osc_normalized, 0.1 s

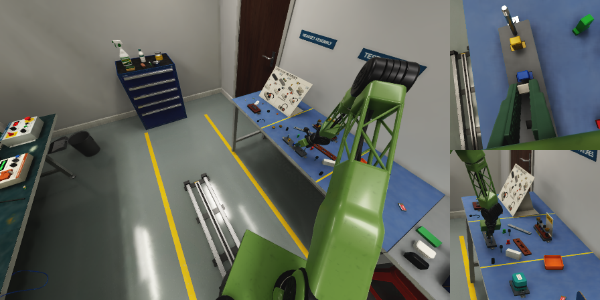R 953 103 32, 31 43 -85, 82 -58 0, 14. Base. Camera 9 230 892, 58 29 -76, 45 -89 0

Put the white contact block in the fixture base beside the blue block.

[0.003, 0.001, -0.010, 0.000, 0.000, 0.000, 1.00, 0.000, 0.000, 0.000]
